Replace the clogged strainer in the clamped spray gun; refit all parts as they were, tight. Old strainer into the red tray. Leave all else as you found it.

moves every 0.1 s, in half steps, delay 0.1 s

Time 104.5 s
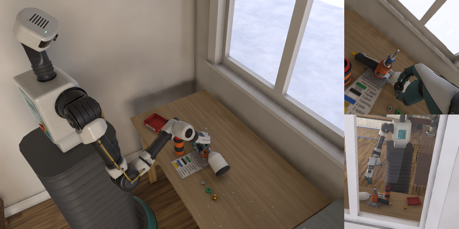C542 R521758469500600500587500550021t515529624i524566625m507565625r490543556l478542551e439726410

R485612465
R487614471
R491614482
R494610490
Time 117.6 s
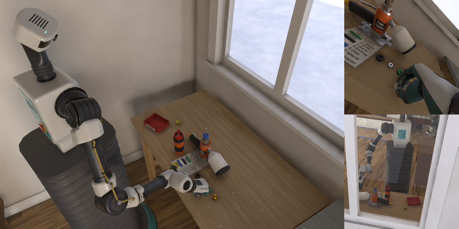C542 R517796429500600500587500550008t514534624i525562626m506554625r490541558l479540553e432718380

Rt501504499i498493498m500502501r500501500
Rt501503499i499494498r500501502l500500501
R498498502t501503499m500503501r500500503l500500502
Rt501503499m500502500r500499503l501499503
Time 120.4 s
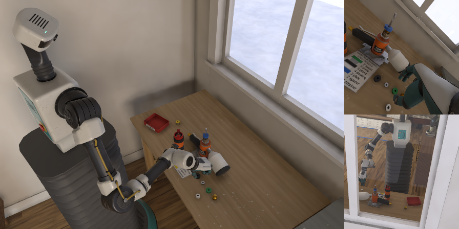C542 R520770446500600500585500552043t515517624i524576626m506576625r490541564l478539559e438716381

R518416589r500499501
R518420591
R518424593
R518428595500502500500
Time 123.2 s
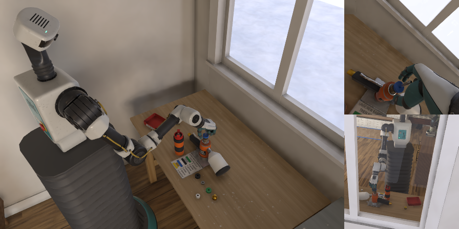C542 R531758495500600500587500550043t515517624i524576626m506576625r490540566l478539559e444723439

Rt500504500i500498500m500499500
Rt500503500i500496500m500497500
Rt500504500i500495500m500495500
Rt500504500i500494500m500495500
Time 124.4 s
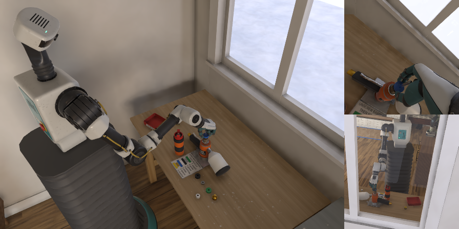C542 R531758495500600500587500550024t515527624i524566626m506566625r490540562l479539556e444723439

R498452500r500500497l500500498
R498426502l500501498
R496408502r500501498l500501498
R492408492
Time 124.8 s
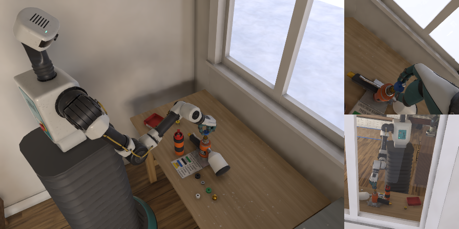C542 R531750495500600500587500550024t515527624i524566625m507566625r490540559l479540553e446722440

R487424473
R478460447t502510498i499493499r500501499l500501499
R469500421
R462534406t502511497r499501499
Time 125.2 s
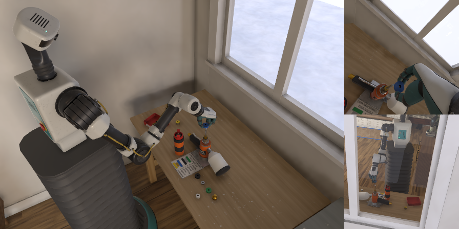C542 R529736491500600500587500550024t515527624i524566625m507566625r490541557l478541552e448721437

R460552404t501510498i499493498r499501499
R462562410t501509498
R464572414r500501499
R467576421i499494498
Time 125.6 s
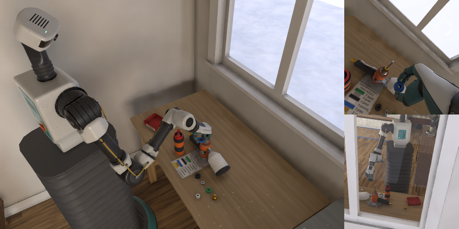C542 R522745471500600500587500550024t515527624i524566626m507566625r490542556l478542551e443725412

R467584423
R471586429
R473592433
R475596439
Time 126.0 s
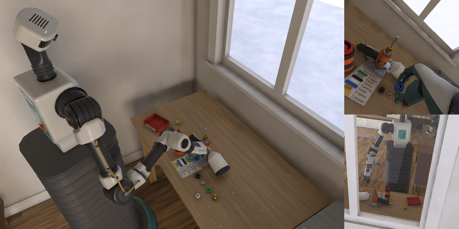C542 R515762456500600500587500550024t516527624i524566625m507566625r490543556l478542551e435722390

R478600445
R482604455
R485606465
R489598479
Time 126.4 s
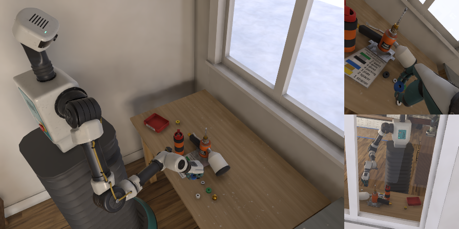C542 R511782444500600500587500550024t516527624i524566625m507566625r490543556l478542551e428720384

R496580492t500510497
R500554500t500512497i499493498
R500528502t500510497
Rt501509498
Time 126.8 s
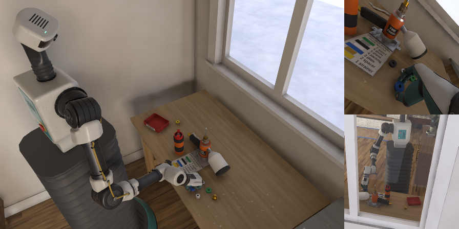C542 R510799441500600500587500550024t515527624i524566625m507566625r490543556l478542551e425723390

Ri499494499
hold
hold
hold
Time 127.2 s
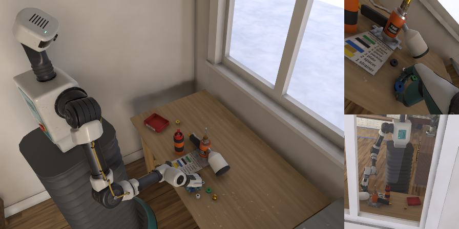C542 R510800441500600500587500550024t515527624i524566626m507566625r490543556l478542551e425724390

hold
R502498504
hold
hold
hold
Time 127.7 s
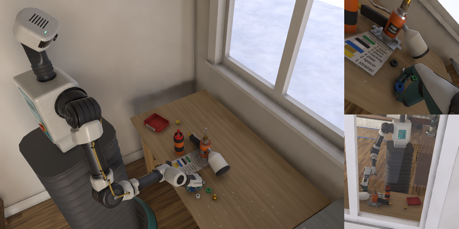C542 R510800442500600500587500550024t515527624i524566626m507566625r490543556l478542551e425724391

R500498502500498500500t501505499i500497499m500499500
R500498502500496500500t500500499i500499500m500499500
R500498502498494500500t500498500i500502500m500502500
R500496502498494500500t500496500i500504500m500504500
R500484502500496500500t500493500i500511500m500509500r500499502l500499501
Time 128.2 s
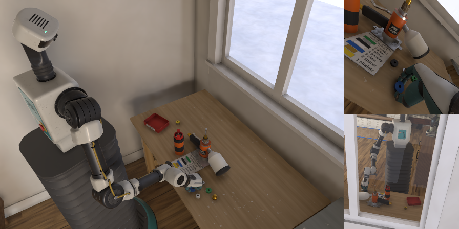C542 R510800442500600500585500552027t515525624i524567626m507566625r490543556l478542551e426724390

R500466504r500497503l500500503
R503434512i500505499r500498506l500499503
R507410524i500500499r500499504l501498506
R514396541500502500500i500499500
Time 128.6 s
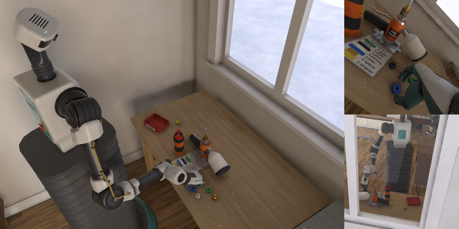C542 R511794442500600500585500553043t515518624i524577625m507575625r490540559l478541554e426722387

R518398553r500500502
R523400563r500500502l500500502
R525406569498502500500r500500502
R527408573t500501501r500500502
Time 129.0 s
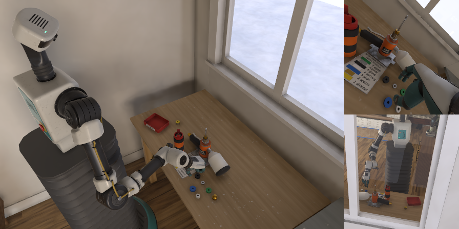C542 R514774451500600500585500553043t515518624i524576625m507575625r490540563l479539558e431722388

R527410573500502500500r500500502
R527412577r500500502
R529416579500502500500
R530420583
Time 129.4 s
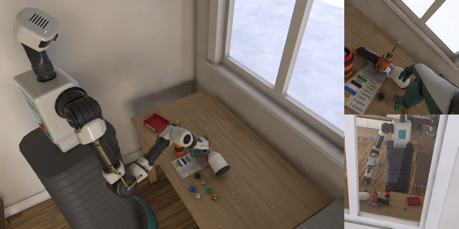C542 R520757466500600500586500551042t515518625i524576625m507575625r490540566l478539559e438725404

R530422585
R530430587500502500500
R530440587
R527470577
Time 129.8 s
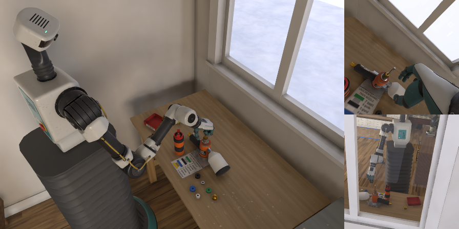C542 R526742483500600500586500550042t515519625i524576625m507575625r490540566l478539559e445724427

R521500561
R512538537
R503560514
R498574500
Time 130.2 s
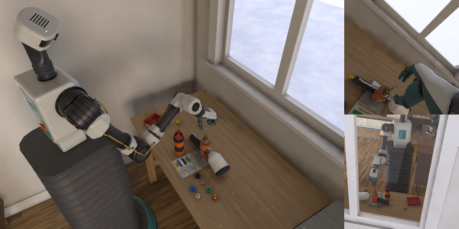C542 R531741495500600499587501550042t515519625i524576625m507575625r490540566l478539559e448720442

R496574498
R496566500
R496554502
R496534500500502500500
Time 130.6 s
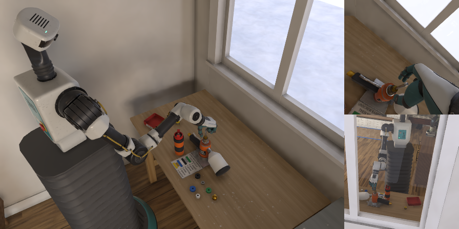C542 R531756495500600499587500550042t515519625i524576625m507575625r490540566l478539559e445722440

R498514500
hold
hold
hold
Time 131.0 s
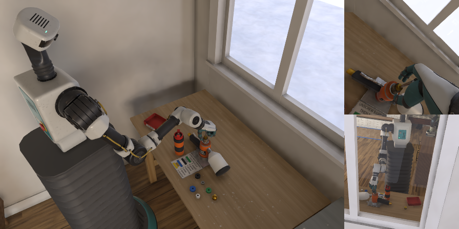C542 R531761495500600499587501549042t515519625i524576625m507575625r490540566l478539559e444723440

hold
hold
R496496500
R496494498
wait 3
Rt500507500i500494500m500495500
Rt500513500i500488500m500489500
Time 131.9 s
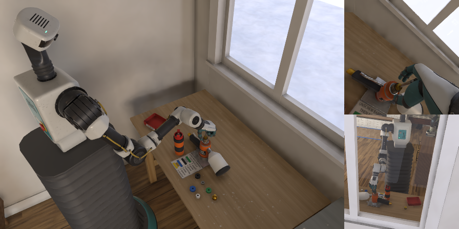C542 R531761495500600499587501549042t515519625i524576625m507575625r490540566l478539559e444723439

Rt500513500i500488500m500489501
Rt500512500i500487500m500488500
Rt500505500i500494500m500495500
Ri500495500m500494500
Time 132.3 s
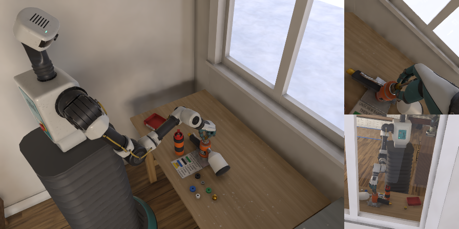C542 R531761495500600499587501549015t515533625i524562626m507563626r490540566l478539559e444723439

Rt501506498i499497499m500498499r500500499
Rt502512496i498495498m499496498r500500497l501500498
Rt502514495i498494497m499495497
R496494502t502510497i499494498m500497499r500500497l501501497
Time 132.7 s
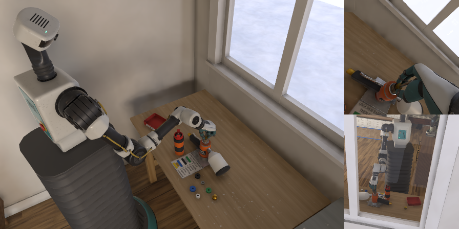C542 R531761495500600499587501549011t515534625i524560626m506560625r490540565l479539559e444723439

R496486502m500497499r500500497
R498472500t501509497r500500497l500500498
R498456500r500500497l500500498
R498438500
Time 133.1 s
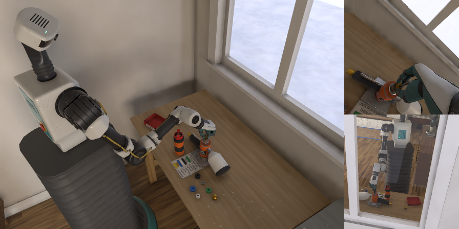C542 R531759495500600499587500549010t515535624i524560626m506559625r490540561l479540556e444723439

R498426502r500501497l500501498
R498420502
R496420500t502510497m500497498r500501498l500501498
R490432490t502509498r500501498l500501498
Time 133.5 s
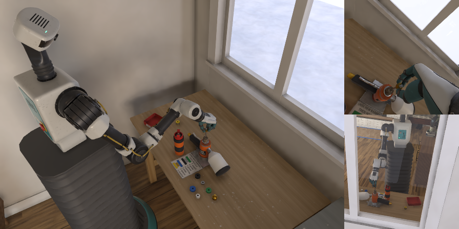C542 R531746495500600500587500549010t514535624i524560626m506559625r490541558l478541553e447721441

R481452475
R468490453m500498499r499501499
R457524434t501509497r499502499
R451554426
